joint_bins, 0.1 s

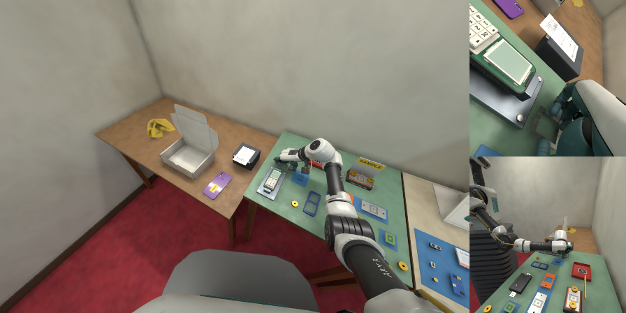R joints 37 16 54 -133 74 100, 592 -197 -4, 13 -6 -99, 45 89 0, 22, tips 17 21 106, 17 71 107, 6 43 73, -10 40 65, -22 39 59. Torso joints 379. Base. Camera 80 4 629, 66 7 -75, 10 -100 0

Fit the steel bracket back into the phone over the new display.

128 128 128 128 128 128 17 128 129 128 129 127 128 128 128 127 128 128 128 129 128 127 128 128 128 128
